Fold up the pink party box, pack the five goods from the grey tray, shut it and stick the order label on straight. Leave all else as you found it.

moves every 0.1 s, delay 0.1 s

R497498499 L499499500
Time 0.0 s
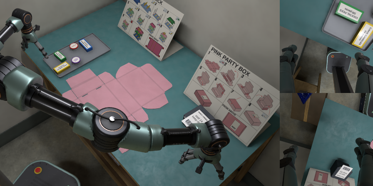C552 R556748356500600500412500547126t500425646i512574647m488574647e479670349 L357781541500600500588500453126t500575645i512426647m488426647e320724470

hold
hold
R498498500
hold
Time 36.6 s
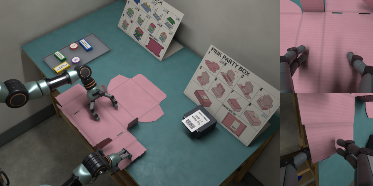C552 R482799387541581542557441558048t500466645i512531646m488530646e399763312 L458803456544580459426506433094t500556646i512445647m488445647e369741436

R493458513502493501500t500503500
R487458518504490502500
R482459522505488504500t500504500
R478462526507487505500t500504500
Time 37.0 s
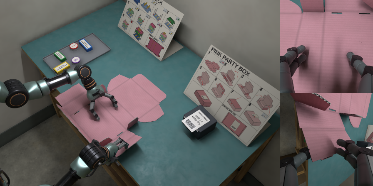C552 R477783394532580551551440562048t500466646i512531646m488531646e401763316 L458803456544580459426506433094t500556646i512445647m488445647e369741436

R476467529508488506500i500498500m500498500
R474476531507488507500t500508498i500495499m500495499
R475484530506489507500t500512497i500492499m500492499
R478490525505491507500t500508498i500496499m500495499
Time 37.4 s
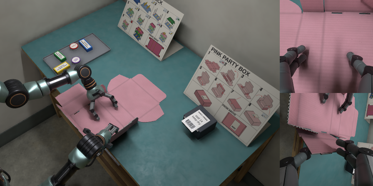C552 R466773406516576562545438564046t500465646i512527646m488530646e401763326 L458803456544580459426506433094t500556646i512445647m488445647e369741436

R484492516504495506500t500507499i500499500m500496500
R494492493502501508500t500505499i500504501m500499500
R500492473501507511500t500502499i500507501m500503500 L496510499t500494500i500504500m500501500
R501495473499508513500t500490500i500517501m500514500 L495498499t500488500i500508500m500505500
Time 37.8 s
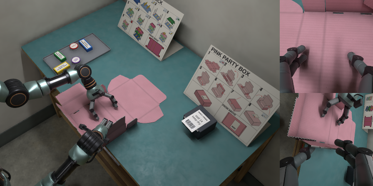C552 R463770405508575565550440563044t500468645i512528646m488530646e404763321 L458803457543580459425506434094t500557645i512446647m488446647e369741436

R499502489498506515500t500483500i500518500m500517500 L493483501t500482500i500512500m500511500
R495507518497504518500t500484500i500514500 L490464505t500481499i500513500m500514500
R491510540497502520500t500492500 L486453508t500485499i500511500m500512500
R488511550498499521500t500499500 L481453507t500510500i500502500m500502500
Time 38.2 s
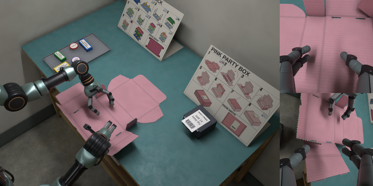C552 R462772407496577563565454561076t500452645i512545647m488545646e410762321 L455794458543581460426507433064t500538645i512458647m488457647e366745434

R488512552498498522500 L478456506t500506501i500502500m500504500
R489512550498498522500t500502500 L469469501499500502500t500502500
R491510544498498519500 L465482498500500503500t500495500i500502500
R494505524499499510500 L476494498
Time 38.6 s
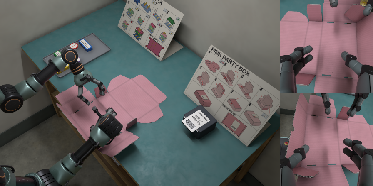C552 R457777428470574560574478564077t500452645i512546647m488546646e415757342 L445779460543581461426506433063t500541645i512461647m488461647e360748434

R498501506 L491498499
R499500498501501500500
hold
R500500499
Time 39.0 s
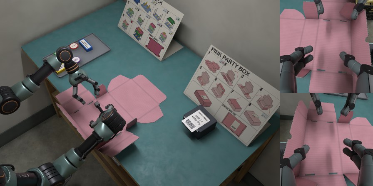C552 R456778432466572560575483564077t500452645i512546647m488546646e417755347 L441778460542582460426505433060t500539646i512462647m488462647e356750434

hold
hold
R495511515499500506500 L476497498500500502500
R491524528498500511500 L453496496500500504500
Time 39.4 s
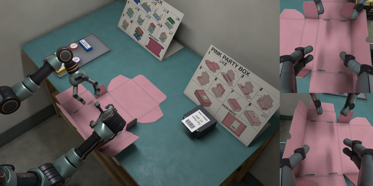C552 R456780434464571560576485564077t500452645i512546647m488546646e418754348 L438778459541582461426505433060t500539646i512462647m488462647e354751434

R489537527500500509500 L443498495500501504500
R490544516502500504500 L444499494501501503500t500499500
R492541508 L447503491502501502500i500501500m500501500
R495529504 L449507487503501500500
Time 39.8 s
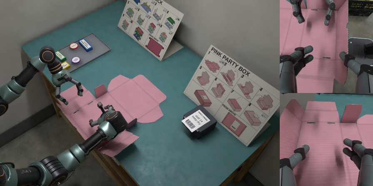C552 R452796443457567560576492564077t500452645i512546647m488546646e420751352 L415778457537585462425503433059t500538646i512462647m488462647e336758433

R497516501 L450513485504500498500
R499505500500500500500 L450516483505500496500
R499500499 L451518482506500495500
L453517482506500495500
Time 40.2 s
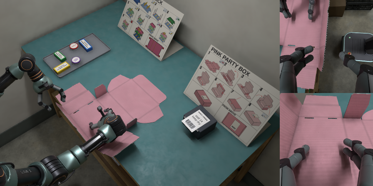C552 R451800443457567560576492564077t500452645i512546647m488546646e420751353 L395784451541585469426512434058t500538646i512463647m488463647e306759430

L462513485505501496500
L473509489504501497500
L487505494
L495502497
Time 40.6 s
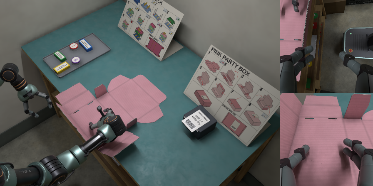C552 R451800443457567560576492564077t500452645i512546647m488546646e420751353 L383789447545585473426519435058t500538646i512463647m488463647e286752429

hold
hold
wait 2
R499498498
hold
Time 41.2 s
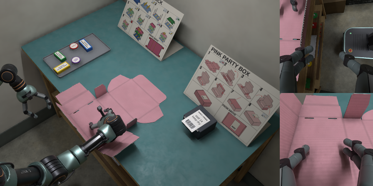C552 R451800443457567560576492564077t500452645i512546647m488546646e420751353 L383789447545585473426518435058t500538646i512463647m488463647e285751429

R500498498
hold
hold
hold
R498506499503501503500 L502507502
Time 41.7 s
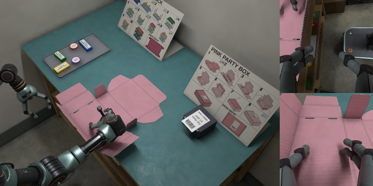C552 R451800443457567560576492564077t500452645i512546647m488546646e420751352 L383789447545585473426518435058t500538646i512463647m488463647e285751429

R496512499505501505500 L505516505500501499500
R495515499503502503500 L508527508501502499500
R496513500499502499500 L511531511501502499500
L516522514
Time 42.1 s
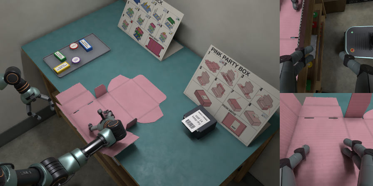C552 R450804443456563564578492562076t500452645i512546647m488546646e420752351 L385797450545585473425520437058t500538646i512463647m488463647e289754427

R497510499 L521509516
Rm500500501 L525497517
L527491515
Rm500500501 L529490507
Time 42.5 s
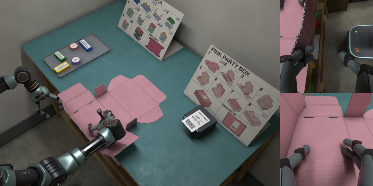C552 R450804443457564563578491562076t500453645i512546647m488546646e420751352 L396799456546585473425520437057t500538646i512464647m488463647e305759427

L530491497t500499500i500499500
Rm500500502 L529493488501501500500m500501500
L526496484t500497500i500502500m500504500
L519498485500500500500t500496500i500503500
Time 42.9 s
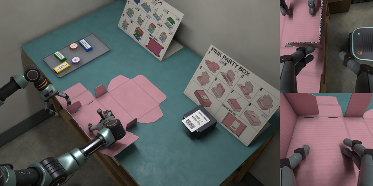C552 R450804443457564564578491562076t500452645i512546647m488546646e420752352 L407797453545585473425521438055t500537646i512465646m488464647e319762421

Rt500500501 L512499489t500491498i500507499m500507499
Rm500501501 L507500494t500490498i500508499m500507499
L506500496t500497500i500503500m500502500
R497510499m500502501 L505500496t500501500
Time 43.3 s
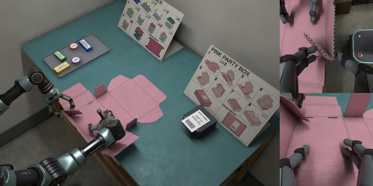C552 R450804443457564564578491562076t500452646i512546647m488545647e420752352 L411797450545585473425520437040t500528644i512472646m488470646e324763417

L506500495
L505500496t500496500i500505500m500504500
L504501496
L503501496t500496500
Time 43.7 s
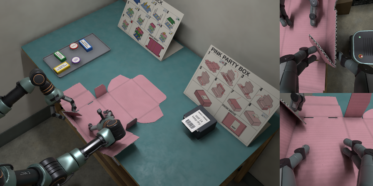C552 R450804443457564564578491562076t500452646i512546647m488545647e420752352 L413797448545585473425520437039t500528644i512473646m488471646e326763415

L503501496t500496500i500504500m500504500
Rm500503500 L503500496i500504500m500504500
L503500497t500497500m500504500
L503501497t500497499i500504499m500504499
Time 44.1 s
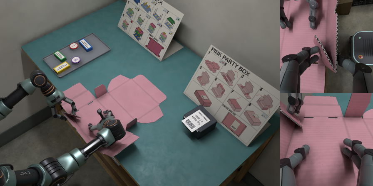C552 R450804443457564564578491562076t500453646i512546647m488546647e420752352 L414797446545585473425520437029t500523644i512478646m488476646e328763412

L502501497t500497499m500503499
L502501497t500497500i500503500m500503500
Rm500503501 L502501497t500498500m500502500
L502501497t500497500i500503500m500502500
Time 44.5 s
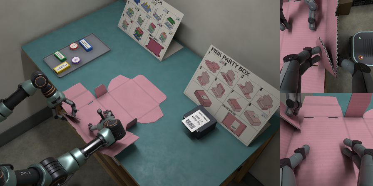C552 R450804443457564563578492562076t500453646i512546647m488546646e420752352 L415797445545585473425520437023t500520644i512480645m488479646e329763411

L502501497t500496499i500504499m500503499
Lt500496499i500504499m500504499
Rt500500499 L500498500t500496499i500504499
L495488500i500503500
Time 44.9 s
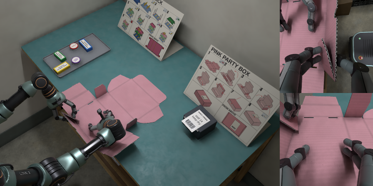C552 R450804443457564564578491562076t500453646i512546647m488546647e420752352 L415797444545585473425520437017t500517644i512483645m488483645e329763410

L489478501t500498500i500502500
Rm500504501 L484472505t500501500i500501500m500499500
Rt500500501 L481472511501500500500i500499500
L479474517504499500500t500502500i500497500m500497500
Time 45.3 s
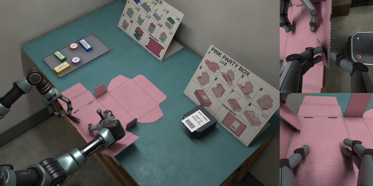C552 R450804443457564564578491561076t500453645i512546647m488546647e419752351 L411789445546585473425521437016t500517644i512484645m488483645e327763412

Rt500500501 L478480522508496499500t500507501i500492501m500493501
L477489527516493498500t500513501i500487501m500488501
L477498532522491497500t500512501
L480509534524492498500t500508501i500492500m500493501
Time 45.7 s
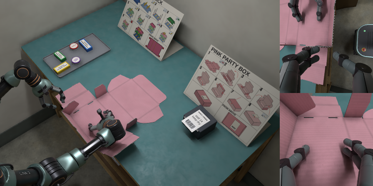C552 R450804443457564564578491562076t500453645i512546647m488546647e420752351 L400782457549587496431536437038t500528645i512473646m488473646e311762419

L484518536522494499500t500504501i500496500m500496501
L487526537521496500500
L489530537519497501500m500499500
Rm500504500 L491527530516498502500
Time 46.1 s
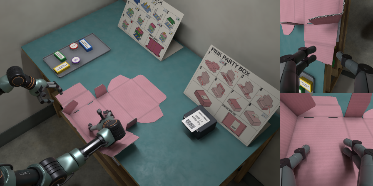C552 R450804443457564564578491562076t500453645i512546647m488546647e420752351 L394791472549584524435554446045t500532646i512469646m488469647e301760416

L494521523512499501500
L497511512507499500500
hold
Rt500499501
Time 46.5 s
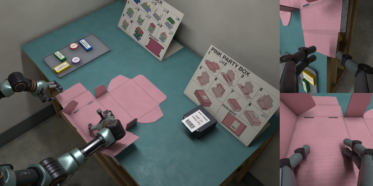C552 R450804443457564564578491562076t500453645i512546647m488546646e420752352 L392796479548581534435559452045t500532646i512469646m488469647e299760415

hold
hold
hold
Rm500504501 L501502501
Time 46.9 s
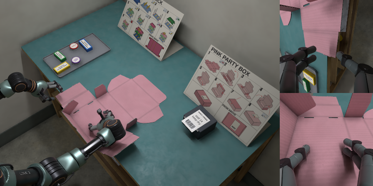C552 R450804443456564563578492562076t500453646i512546647m488546646e420751352 L392796479548581535436559452045t500532646i512469646m488469647e300760414

Rt500498500 L502502501
hold
hold
Rm500504501
hold
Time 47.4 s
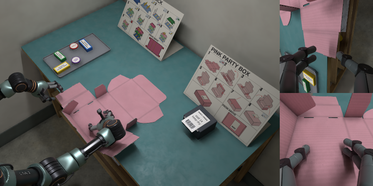C552 R450804443457564564578491562076t500453646i512546647m488546647e420752352 L393797479548581535436559452045t500532646i512469646m488469647e300760414

L500504501
Rt500498500 L500512502
R497510499 L502519504
L505524507
L509518510
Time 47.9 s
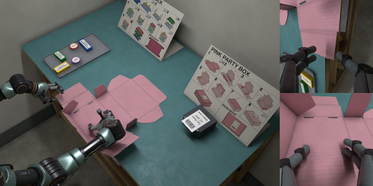C552 R450804443457564564578491562076t500453645i512546647m488546647e420752352 L393802480548581534436559452045t500532646i512469646m488469647e302760414

L514506513
L515489511500501501500
L511476505501501501500
L508466498501503500500
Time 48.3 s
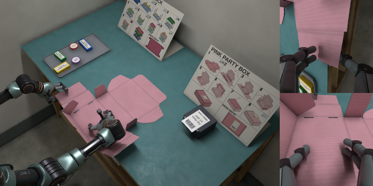C552 R450804443457564564578491562076t500453645i512546647m488546647e420752351 L398802484548581534435559452046t500533646i512469646m488469647e307761417

L509461493500506499500
L513457488498509498500
L516458483496511496500
L520460478494512494500t500497499
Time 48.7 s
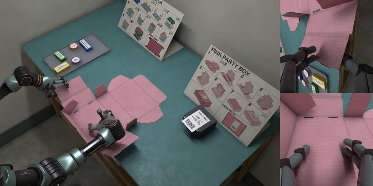C552 R450804443457564564578491562076t500453645i512546647m488546647e420752351 L402787480552580529432560458047t500534646i512469646m488469647e310761420

Rt500497500 L523465473493512494500
L526472471492512494500
L527481470492512494500t500496499
Rm500505500 L524488473492510495500t500497499
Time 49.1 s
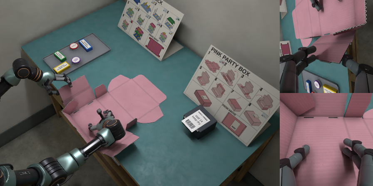C552 R450804443457564564578491561076t500453645i512546647m488546647e420752351 L411775470561578514430562463048t500535646i512469646m488469647e316762421

L518492479493507497500t500493499i500503500m500504500
L502493489493502499500t500494499i500502500m500503500
L479492500492495501500t500496499i500498500m500499500
L469491508490487502500t500494500i500503501m500499500
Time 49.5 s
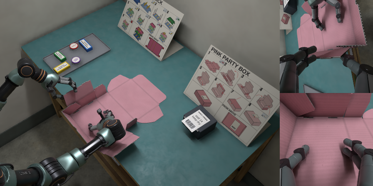C552 R450804443457564564578491562078t500451645i512546647m488546646e420752352 L417771461566575499429561465049t500536646i512471646m488470647e318762421

Rt500500501 L475496511487482503500t500495500i500503500
L496498512483475503500
L516499513480468504500m500503499
L529499513478463504500t500495499i500503499m500505499
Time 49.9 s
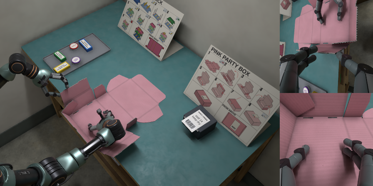C552 R450804443457564563578492562077t500453645i512546647m488548646e420752352 L408769465563578502439551440043t500532646i512473647m488469647e312760427

Rm500502501 L534501514477460504500t500493498i500504499m500506499
Rm500502501 L533504516477461505500t500494498i500505499m500506499
Rm500502501 L532507519478465506500t500494499i500504499m500505499
Rt500498500 L532511522477467507500t500503502i500497501m500499501
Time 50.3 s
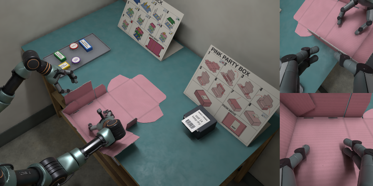C552 R450804444457564564578492562077t500453646i512546647m488548647e420752352 L421770471555583508480523405032t500525644i512477646m488475646e335761423

Rm500501501 L532514524477468507500t500505502
L532517526477469508500t500507502
L532518528477469508500
L530517526478471507500t500504501
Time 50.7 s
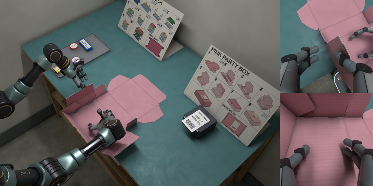C552 R450804444457564564578491561077t500452646i512546647m488547647e420752352 L436777482541591500530486406036t500527645i512474646m488474647e356750437

Rm500501500 L524514521482476505500
L516509514488484504500t500502501
L507505507494491502500t500499500
Rt500499500 L501501502t500498499
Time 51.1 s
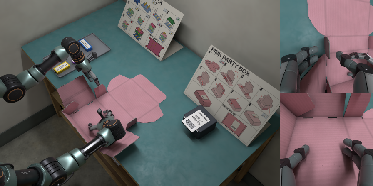C552 R450804444457564564578491562077t500452646i512546647m488547646e419752352 L445782489535593490558470424039t500531646i512474646m488474647e364740445

Lt500497499
Rt500499500m500500501 L500500500
Lt500499500
L502504499t500493500i500507500m500508500
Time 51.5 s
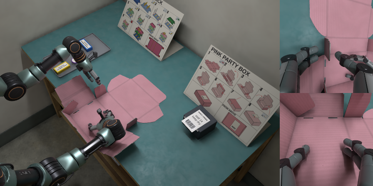C552 R450804444457564564578491562077t500452645i512546647m488548646e419752352 L445782490536593490559470425037t500528646i512474646m488474647e364741445

L505511499t500498500i500501500m500501500
Rm500499501 L508518498t500494499i500504499m500504499
L509520497t500495500i500505500m500505500
L509520497i500504500m500505500
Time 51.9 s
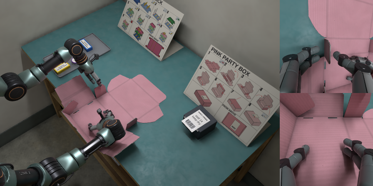C552 R450804444457564564578491561077t500452645i512546647m488547647e419752351 L447787489536593490559470425028t500523645i512478646m488478646e365740444

L508520498t500496500i500504500m500504500
Rt500500501 L506516498t500499500i500501500m500501500
Rm500499501 L503509499t500495498i500504499m500504499
Lt500499500i500499500m500501500
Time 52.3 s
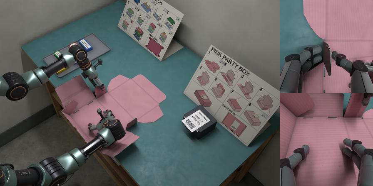C552 R450804444457564564578491561077t500452645i512546647m488547647e419752351 L450795488536593490559470425019t500518645i512482646m488482646e367739444

Rm500498500 Lt500496499i500503499m500503499
Lt500500501i500501501m500501501
Lt500497501i500503501m500504501
Rt500501500 Lt500497501i500503501
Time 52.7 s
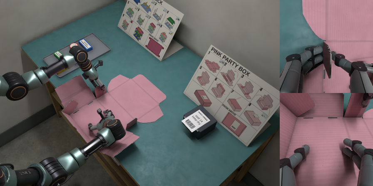C552 R450804444457564564578492562077t500452646i512546647m488547646e420752352 L450795488536593490559470425014t500515645i512484647m488485647e367739444

Lt500496500i500505500m500505500
Rm500497501 Lt500495500i500506500m500506500
Lt500495500i500506500m500506500
Lt500495500i500505500m500506500
